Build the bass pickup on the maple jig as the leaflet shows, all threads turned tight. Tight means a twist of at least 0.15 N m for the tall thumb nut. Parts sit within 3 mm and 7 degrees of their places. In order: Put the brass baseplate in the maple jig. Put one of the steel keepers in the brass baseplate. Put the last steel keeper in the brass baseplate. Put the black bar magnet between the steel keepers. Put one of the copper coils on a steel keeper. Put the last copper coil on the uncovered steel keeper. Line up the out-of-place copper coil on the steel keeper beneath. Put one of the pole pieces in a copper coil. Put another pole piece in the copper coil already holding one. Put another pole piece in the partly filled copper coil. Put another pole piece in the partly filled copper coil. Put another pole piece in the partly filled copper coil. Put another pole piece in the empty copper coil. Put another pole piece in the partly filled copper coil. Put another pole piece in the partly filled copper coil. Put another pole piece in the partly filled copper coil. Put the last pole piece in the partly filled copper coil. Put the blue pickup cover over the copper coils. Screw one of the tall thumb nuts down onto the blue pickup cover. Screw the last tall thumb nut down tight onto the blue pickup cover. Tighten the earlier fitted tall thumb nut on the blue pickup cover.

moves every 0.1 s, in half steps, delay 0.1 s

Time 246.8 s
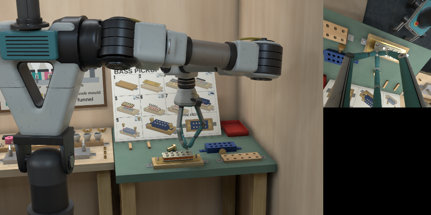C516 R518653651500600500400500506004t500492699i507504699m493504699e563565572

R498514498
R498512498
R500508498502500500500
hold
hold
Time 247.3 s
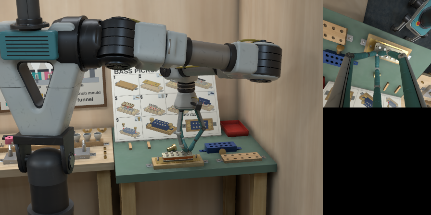C516 R518656651500600500400500506004t500492699i507504699m493504699e563566572

hold
hold
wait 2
Rt500506498i492495497m508495497
Rt500501500i500500501m500500501
Rt500499500i501500500m499500500
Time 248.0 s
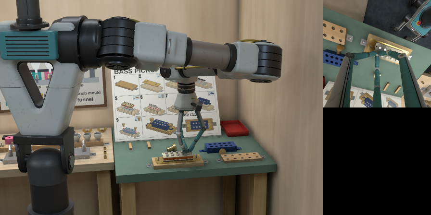C516 R518656651500600501400500506006t500491699i508505699m492505700e563566572

Rt500498500i501500500m499501500
Rt500498500i501501499m499501499
Rt500497499i502501499m498501499
Rt500497500i502501500
Ri503501500m497502500
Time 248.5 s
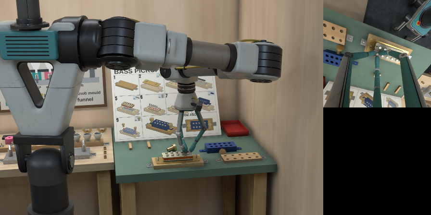C516 R519656651500600501400500506014t500486699i511506699m489507699e563566572

hold
Rt500499501
Rm499500500
hold
Ri501501501
hold
R496494499t500497500i503502501m497502501
R496478499t500491500i507504500m493504501
R498460498500498500500t500486500i511506500m488507500
R509450506500482500500t500484500i514508500m486508500
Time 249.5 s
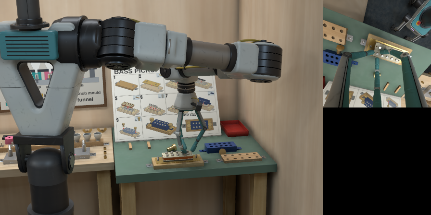C516 R518654651500600501400500506029t500479700i518510700m483510700e563566572

R521452514498464500500t500484500i515509500m485509500
R533464524498444500500t500484500i515509500m485509500
R543476533500432500500t500486500i512507500m487507500
R545486534500424500500e500488508
R547492536500420500500
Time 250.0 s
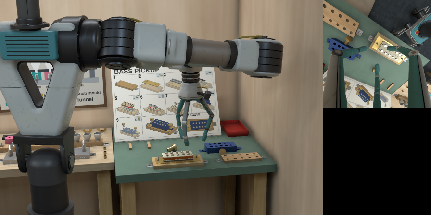C516 R524647655500600500403500476080t500453700i540523700m460523700e564563573

R547494536500418500500
R549496535500418498500
R552496537502418498500
R551498535502418500500
R549498535500418500500
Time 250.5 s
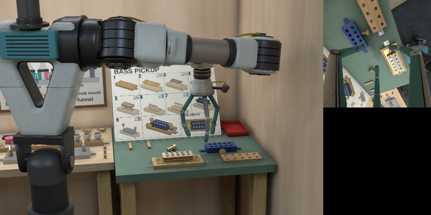C516 R534647662500600500431500427083t500451700i541524700m458524700e563562576

R547500536500420500500
R545502534500424500500
R543504533502430500500
R538508529502434500500e492500522
R535514526502440498500e492500522
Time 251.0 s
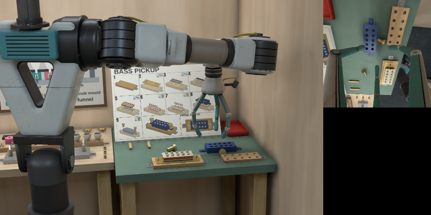C516 R544648670499600499477499403083t500451700i541524700m458524700e561563581

R530526521502446498500
R524536518500456500500
R516540511500468500500
R509540506
R502528502
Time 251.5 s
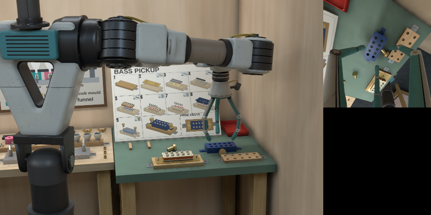C516 R550655674499600499511499401083t500451700i541524700m458524700e559565584

hold
hold
hold
hold
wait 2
R498512498502500500500
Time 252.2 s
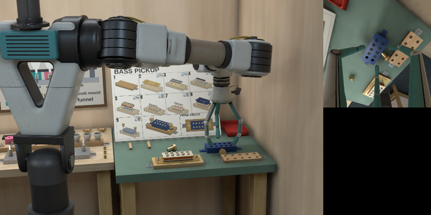C516 R550657674500600499512499401083t500451700i541524700m458524700e559566585

R498526498
R498534498
R498532498
R498520498
R498508498502500498500
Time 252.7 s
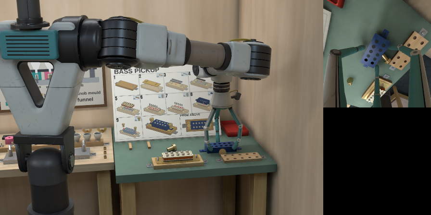C516 R550663674500600500512500401083t500451700i541524700m458524700e558568585

hold
R497498496
hold
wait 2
Rt500508500i490494500m511494500
hold
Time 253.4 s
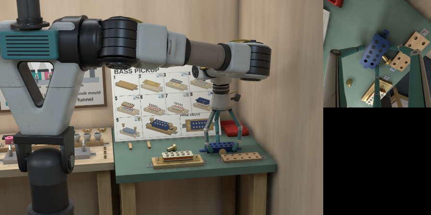C516 R550663674501600500512500401079t500453700i539523700m460523700e559568585

hold
Rt500505499i495496499m505497499
Rt500508499i493495498m506495499
Rt500511498i492494498m508493498
Rt500513498i492493498m508491498
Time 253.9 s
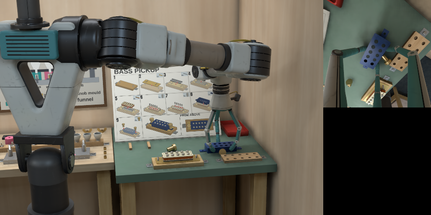C516 R550663674501600500512500401064t500458699i530519699m469520700e559568585

Rt500514498i493491498m508490498
Ri494490499m508488498
hold
hold
R498488498
R498474498
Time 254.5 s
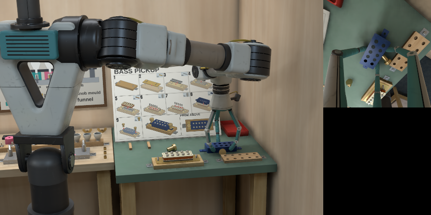C516 R550663674501600500512500401063t500458699i530519700m469519700e559568585

R497452496
R491434494
R472422481
R450420463
R424438441
